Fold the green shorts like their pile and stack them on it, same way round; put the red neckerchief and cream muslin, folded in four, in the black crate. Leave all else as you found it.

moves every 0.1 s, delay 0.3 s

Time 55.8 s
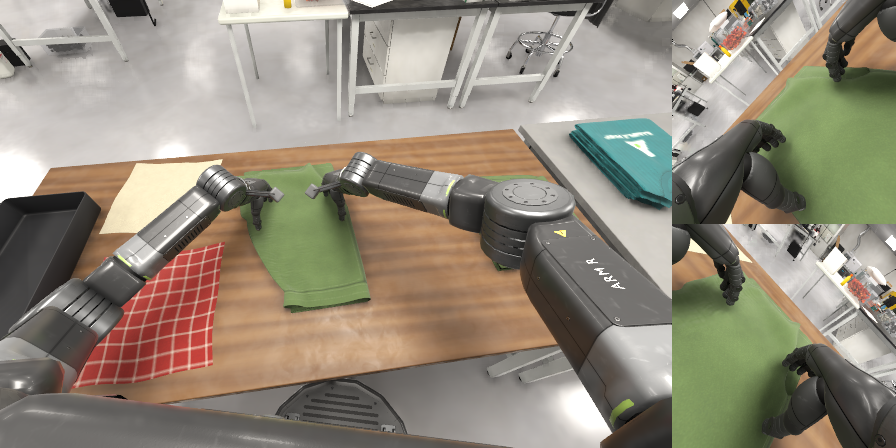C554 R501652377500600500460500592082t515498624i521595626m504595625r488596622l473595607e564577303 L452652370500600500488500401082t514502625i521405626m504405625r487404622l472404607e406606280 E506554

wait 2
R500500499 L501500499
R499504498 L501504499
R498509498 L502509499
R498511498 L502511499
R498510498 L502510499
R499508498 L501508499
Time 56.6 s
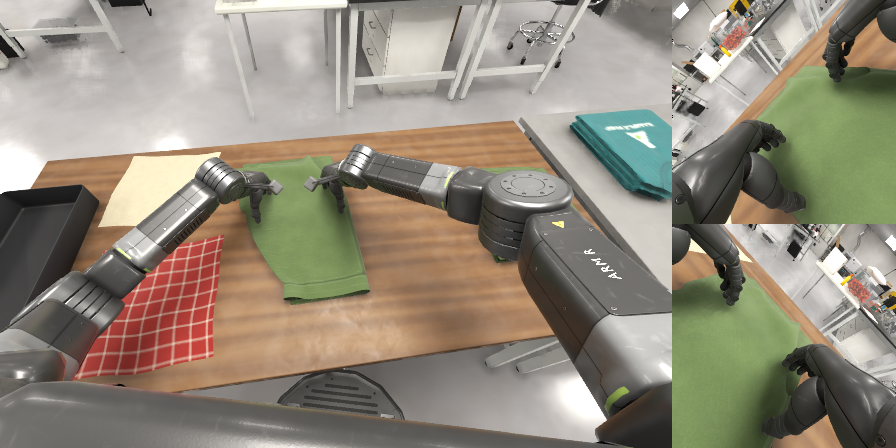C554 R500653378500600500460500592082t515498624i521595626m504595625r488596622l473595607e563577304 L452653370500600500489500401082t514502625i521405626m504405625r487404622l472404607e406606280 E506554

R499507498 L501507499
R500505499 L501505499
R500504498 L501504499t501500500
Rt500501501 L501505499
Li500499500
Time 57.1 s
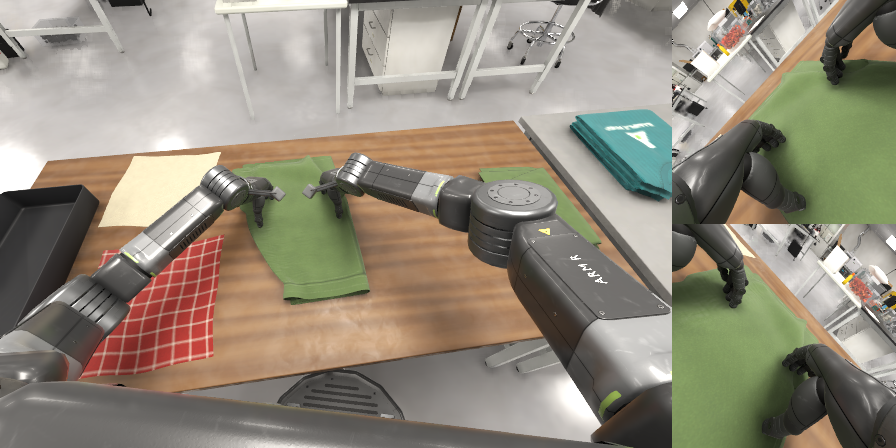C554 R499658378500600500460499592082t515497624i521595626m504595625r488596622l473595607e560580303 L453658370500600500489500401082t514502625i521405626m504405625r487404622l472404607e407608280 E506554

Rt501502501 Lt501499500
Ri500501499
Rt501500500m501500500 L500503499t501498500m501499501
Rt501505500i500498500m500498500r500494500l500497501
R501503498t501510501i500495501m500496500
Rt501509501r500495500l499497501 L501504499t501498500m500498500
Rt501506501r500497500l499500500 Li499499499
